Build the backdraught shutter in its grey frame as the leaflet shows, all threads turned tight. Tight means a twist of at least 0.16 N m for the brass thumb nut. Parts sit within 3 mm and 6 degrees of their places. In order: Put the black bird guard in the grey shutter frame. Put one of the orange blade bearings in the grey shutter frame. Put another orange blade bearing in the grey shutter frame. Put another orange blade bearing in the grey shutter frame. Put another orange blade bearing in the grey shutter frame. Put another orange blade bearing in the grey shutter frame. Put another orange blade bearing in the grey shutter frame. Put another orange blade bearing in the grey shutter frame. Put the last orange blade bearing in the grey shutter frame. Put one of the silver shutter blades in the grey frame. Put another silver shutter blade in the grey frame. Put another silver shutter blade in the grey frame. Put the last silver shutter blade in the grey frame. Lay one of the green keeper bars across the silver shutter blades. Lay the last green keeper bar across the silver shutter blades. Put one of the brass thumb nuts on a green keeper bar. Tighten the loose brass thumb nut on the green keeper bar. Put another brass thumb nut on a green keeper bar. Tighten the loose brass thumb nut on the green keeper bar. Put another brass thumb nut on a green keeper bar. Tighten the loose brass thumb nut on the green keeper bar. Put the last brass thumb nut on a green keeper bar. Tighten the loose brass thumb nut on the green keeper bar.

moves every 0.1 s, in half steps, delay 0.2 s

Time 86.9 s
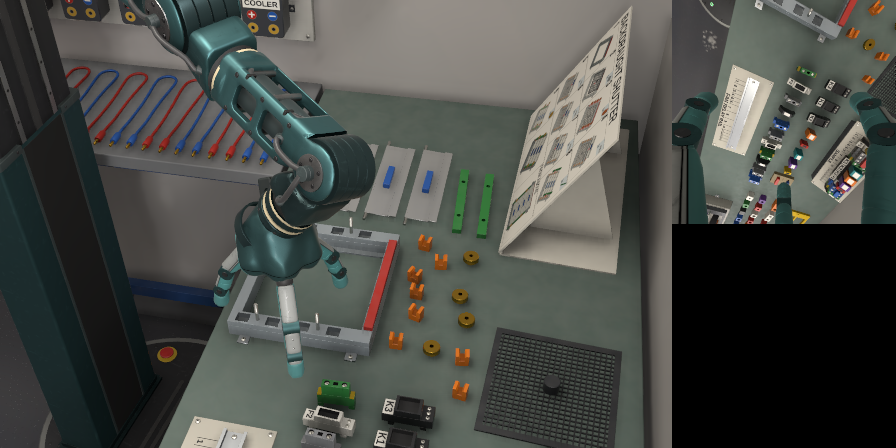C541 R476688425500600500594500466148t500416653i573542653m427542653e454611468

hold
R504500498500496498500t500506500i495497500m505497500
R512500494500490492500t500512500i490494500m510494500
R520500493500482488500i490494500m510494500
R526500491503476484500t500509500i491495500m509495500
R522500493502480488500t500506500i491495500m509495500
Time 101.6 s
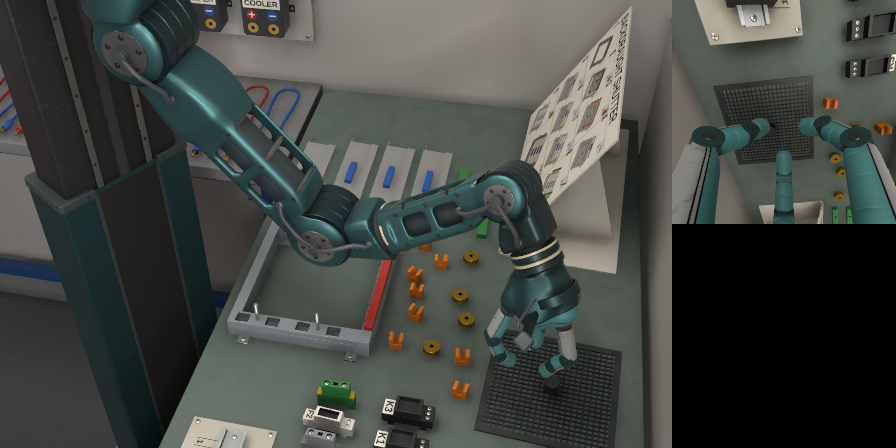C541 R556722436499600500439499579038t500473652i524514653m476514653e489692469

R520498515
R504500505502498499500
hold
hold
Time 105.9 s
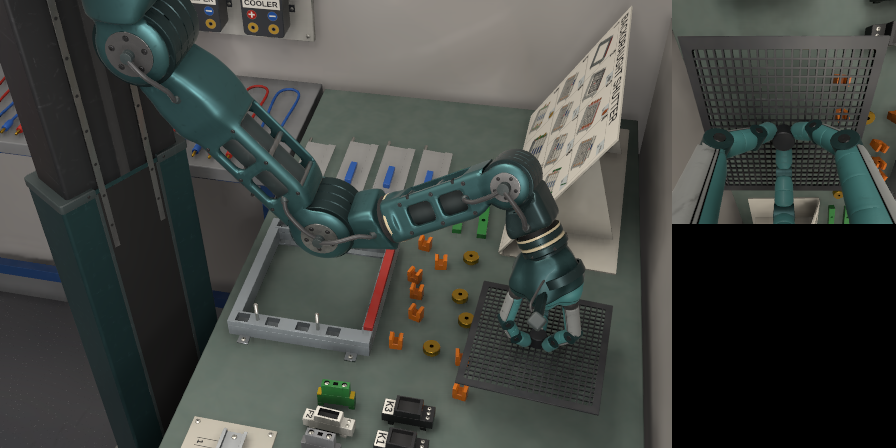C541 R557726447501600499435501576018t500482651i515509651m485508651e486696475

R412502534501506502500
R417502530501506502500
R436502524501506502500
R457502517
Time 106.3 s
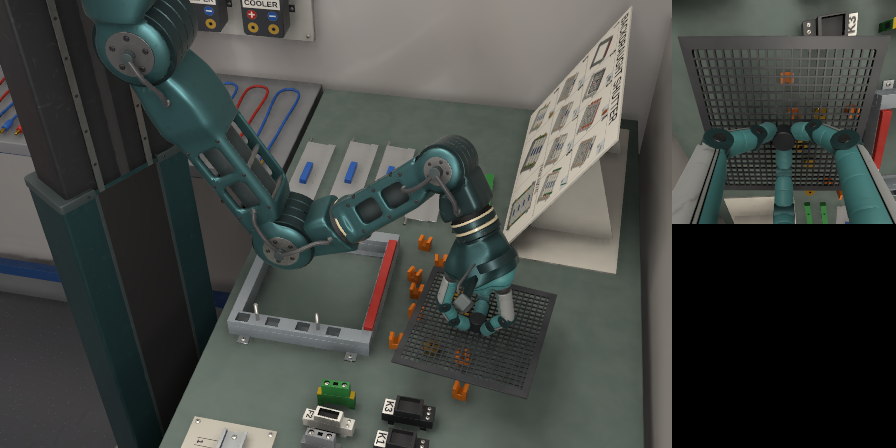C541 R537726455501600499439501579018t500482651i515509651m485508651e472706480

R479502507
R495502502
hold
R500500500501500502500t500513493i483489490m516490491
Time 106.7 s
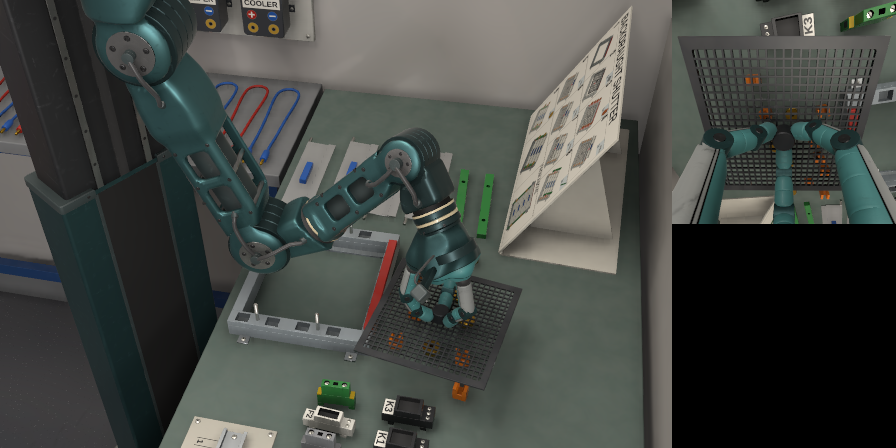C541 R527726459501600499441501581018t500482651i515509651m485508651e465709483

Ri483489490m516490491
Ri483489490m516490491
R500492500i483489489m516490490e500492500
R500478500i483489489m516490490e500478500
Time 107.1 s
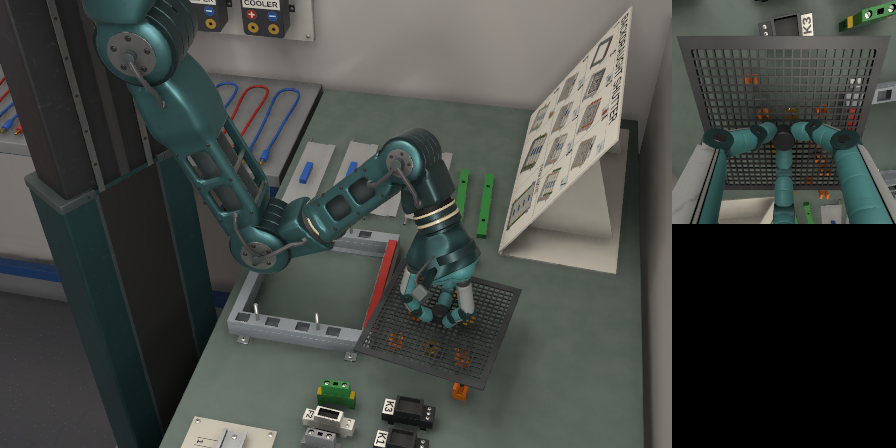C541 R527726459500600500441500581018t500482651i515509651m485508651e465709482

R500462500i483488490m516490491e500464500
R500450500i483488490m516490491e504456500
R500446500i483488490m516490491e506454499
R500452500i483488489m516490490e503456501
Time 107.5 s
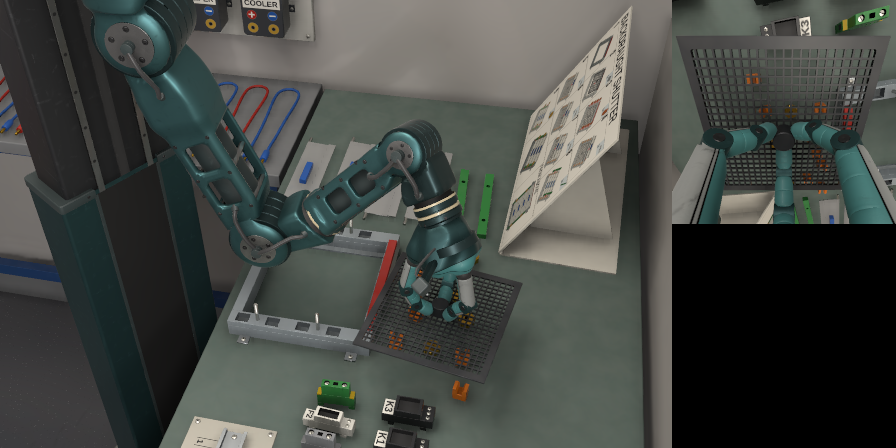C541 R527721459500600500441500581018t500482651i515509651m485508651e465704482

R500458500i483488489m516490490e500458500
R500460500i483488489m516489490e500460500
R500460500i483488489m516490491e500460500
R500458500i483488489m516490491e500460500
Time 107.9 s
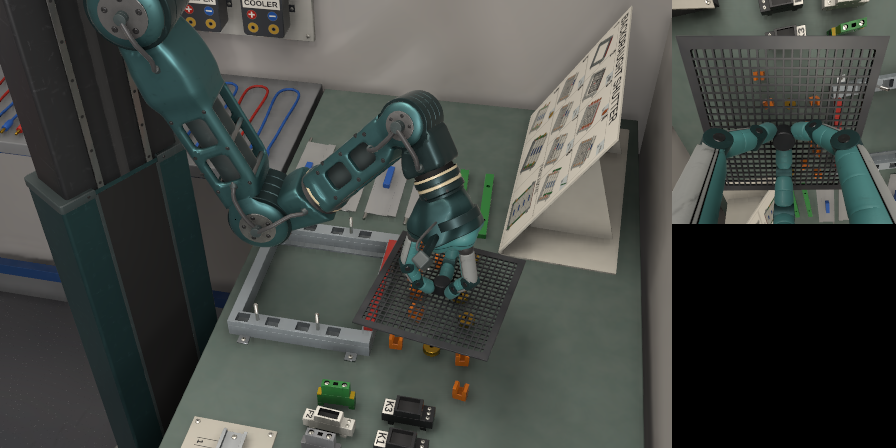C541 R527711459500600500441500581018t500482651i515509652m485508651e466695482

R500462500i483488489m516490491e498460501
R500470500i483488490m516489491e492462501
R498486501i483488490m516489491e490476502
Ri483488489m516489490
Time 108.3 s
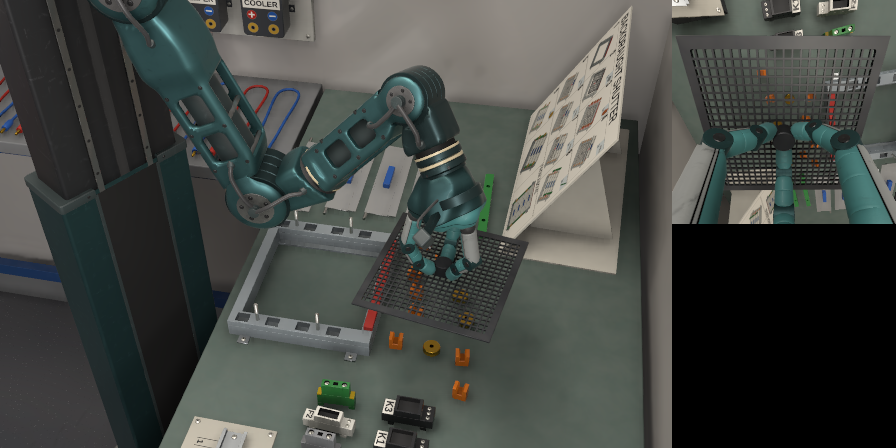C541 R527702459500600500441500581018t500482651i515509652m485508651e466686482

Ri483488489m516489490
Ri483488489m516489490
Ri483488489m515489490
Ri483488489m515489490
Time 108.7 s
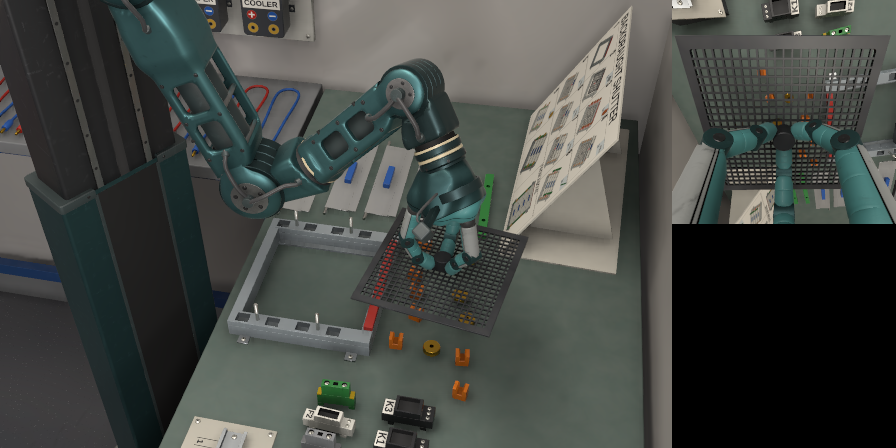C541 R527700459500600500441500581018t500482651i515509652m485508651e465683483

Ri483488489m515489491 B500500505
Ri483488489m515489491 B501500514
Ri483488489m515489491 B503500527
Ri483487489m515489491 B504500538
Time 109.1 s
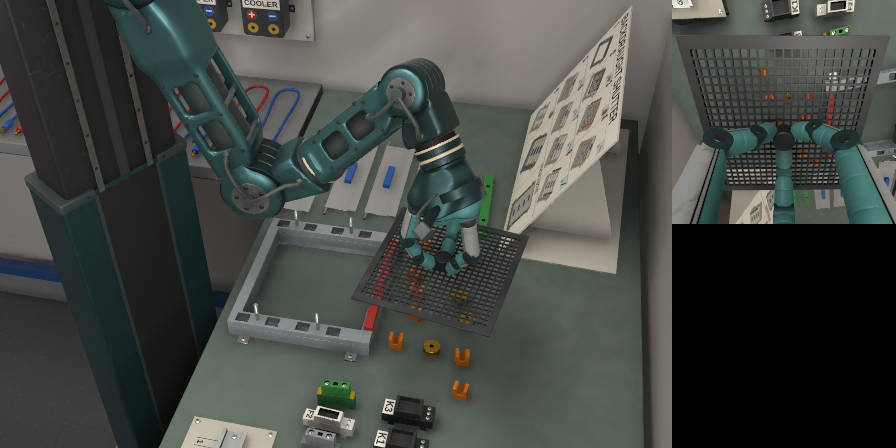C541 R527700459500600500441500580018t500482651i515509652m485508651e465683483

R503500501i483487489m515489491 B504500549
Ri483487489m515489491 B505500557
Ri483487489m515489491 B506500565
R501498502i483487489m515489491 B507500571
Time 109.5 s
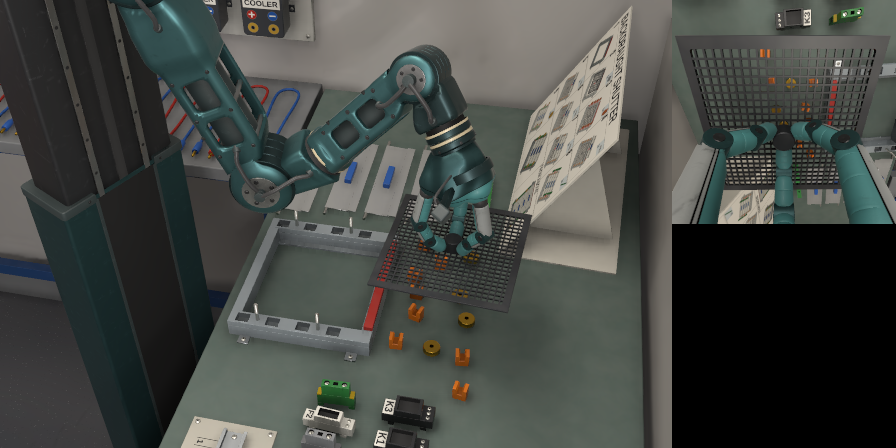C541 R532700470500600500432500574018t500482651i515509652m485508651e468683487

Ri483487489m515489491 B507500575
Ri484487489m515489491 B507501577
Ri484487489m515489491 B507501577
Ri484487489m515489491 B507501576
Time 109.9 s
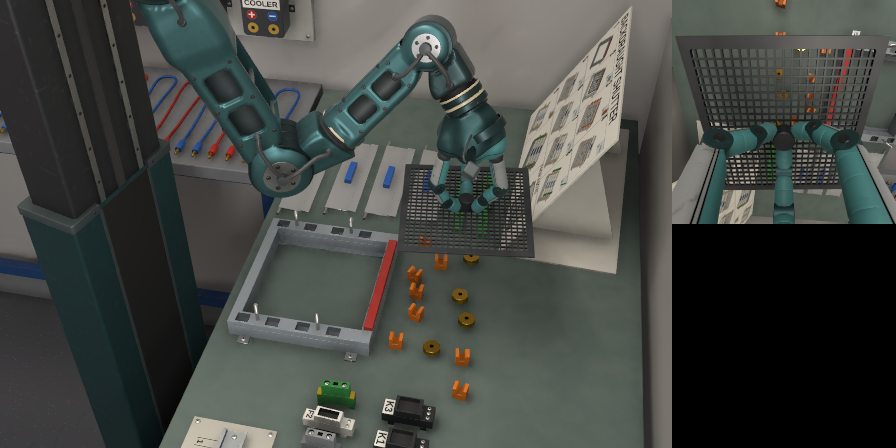C541 R539700492500600500419500558018t500482651i515509652m485508651e472683495

Ri484487489m515489491 B506501573
Ri484487489m515489491 B506501568
Ri484487489m515489491 B506500560
Ri484487489m515489491 B505500552
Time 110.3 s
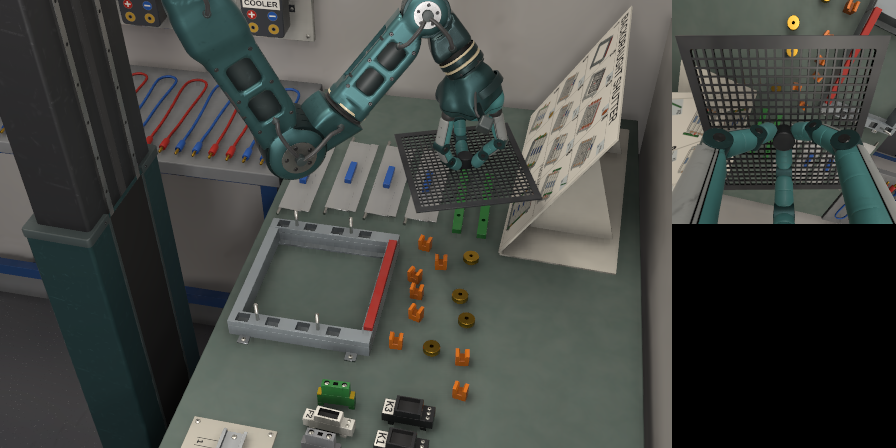C541 R540700517500600500407500538018t500482651i515509651m485508651e475683505

Ri484487489m515489491 B504500542
Ri484487489m515489491 B503500532
R499498497i484487489m515489491 B502500520
Ri484487489m515489491
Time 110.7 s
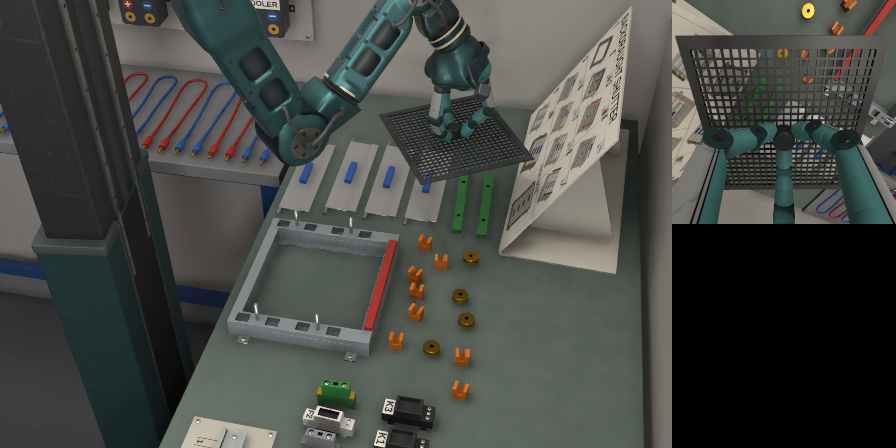C541 R538700535500600500402500522018t500482651i515509651m485508651e475683512

R499500497i484487489m515489491 B495500497
Ri484487489m515489491 B486500487
Ri484487489m515489491 B475501476
R492496497t500514493i484487489m515489491 B465501466
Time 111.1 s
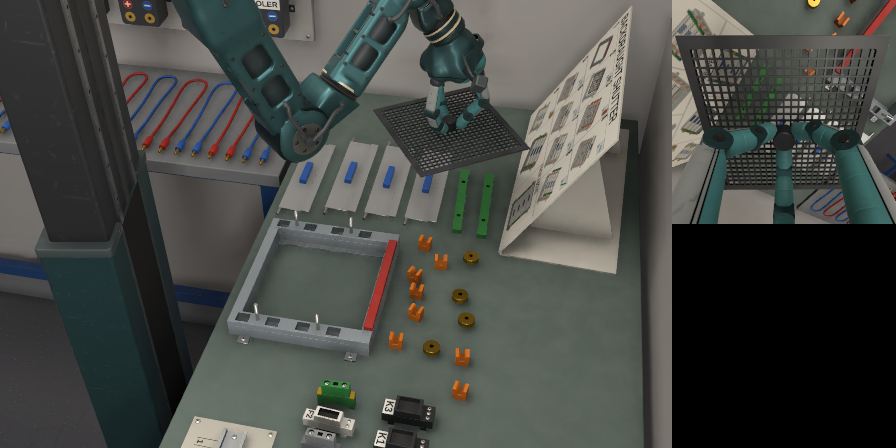C541 R537700539500600500402500519018t500482651i515509651m485508651e475683514

Ri484486489m515489491 B455502460
Ri484486489m515489491 B448502453
Ri484486489m515489491 B442503447
R500498500i484486489m515489491 B437503443
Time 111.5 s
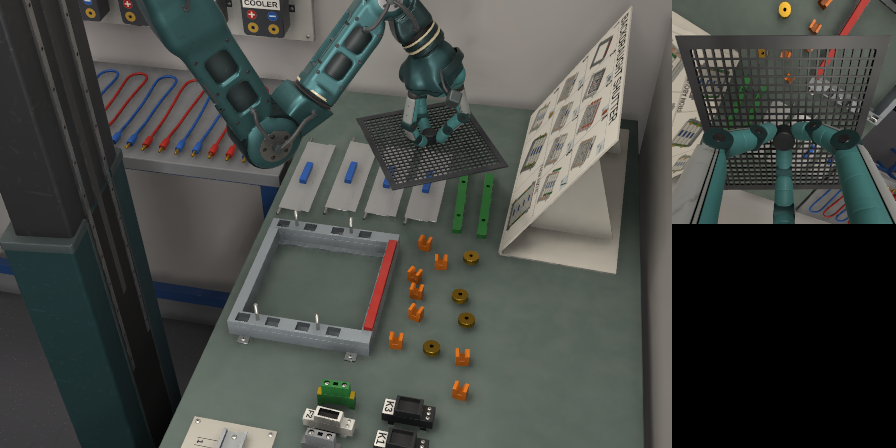C541 R526700529500600500404500528018t500482651i515509651m485508651e462683511

Ri484486489m515489491 B434504441
Ri484486489m515489491 B434504440
Ri484486489m515489491 B435504441
R500500502500502500500i484486489m515488491 B437504445
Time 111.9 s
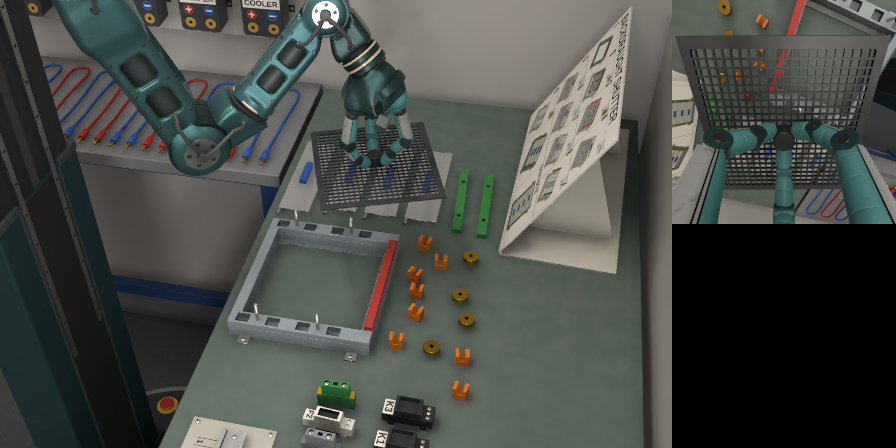C541 R503700516500600500410500544018t500482651i515509651m485508651e437683508

Ri484486489m515488491 B442503449
Ri484486489m515488491 B448503454
Ri484486489m515488491 B455502460
Ri484486489m515488491 B464502469
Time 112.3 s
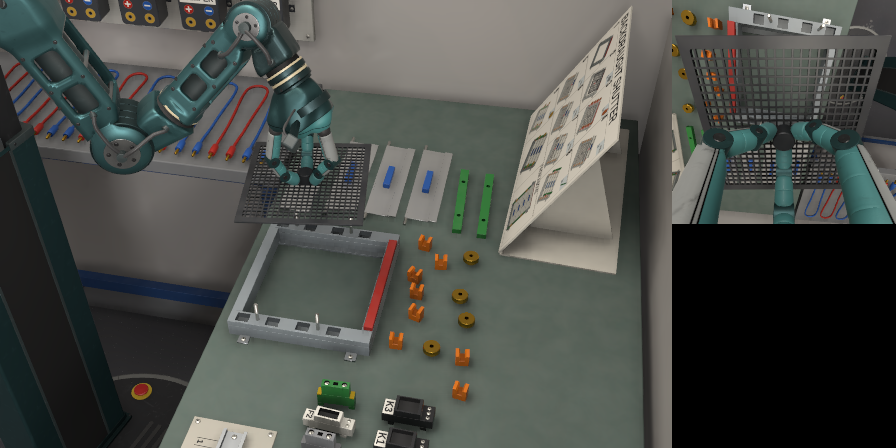C541 R476700507500600500420500560018t500482651i515509651m485508651e411683511

Ri484486489m515488491 B474501478
R506502499i484486489m515488491 B485501487
R506502501i484486489m515488491
Ri484486489m515488491
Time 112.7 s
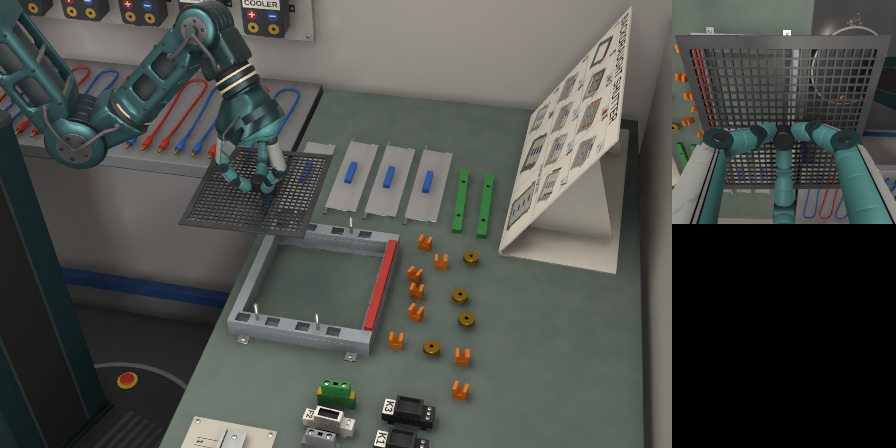C541 R461700504500600500426500568018t500482651i515509651m485508651e396683514

Ri484486489m515488491
R502500498500498500500i484486489m515488491
Ri484486489m514488491
Ri484486489m514488491
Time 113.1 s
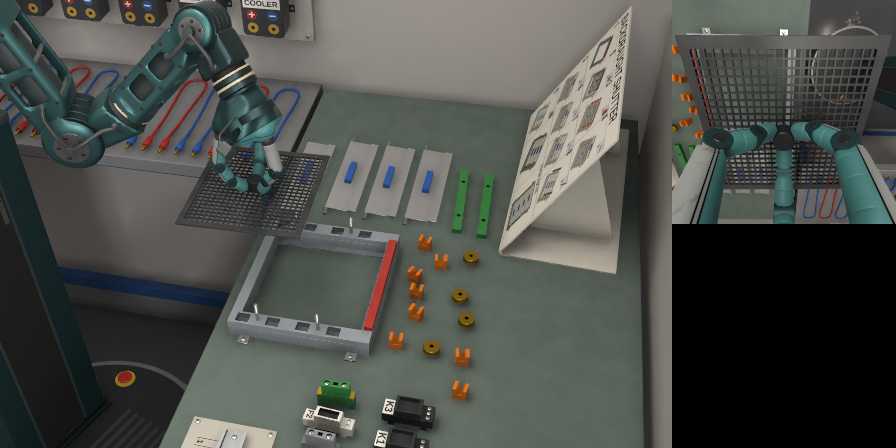C541 R461700504500600500427500568018t500482651i515509651m485509651e395683515

Ri484486489m514488491
Ri484486489m514488491
Ri484486489m514488491
Ri484486489m514488491
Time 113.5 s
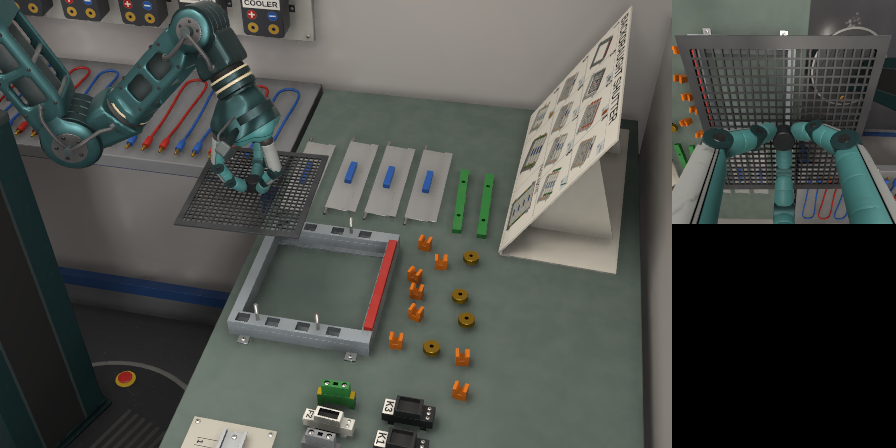C541 R460700504500600500426500568018t500482651i515509651m485509651e395683515

R502504500i485486489m514488491 B500500500
R512516497i485486489m514488491
R525534494i485486489m514488491
R543554489500502500500i485486489m514488491
